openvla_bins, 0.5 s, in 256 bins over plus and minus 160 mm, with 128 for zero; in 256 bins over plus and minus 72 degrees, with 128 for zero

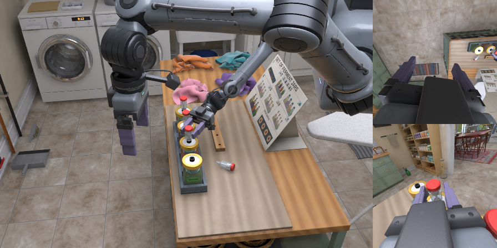R 9 33 1526, -57 64 -52, -81 -33 48, 44. L -110 23 842, 3 80 59, 16 -59 79, 94. Base. Camera 1121, -3 -80 -59

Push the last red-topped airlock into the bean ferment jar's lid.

150 95 98 171 116 137 120 128 128 128 128 128 128 255 128 128 128
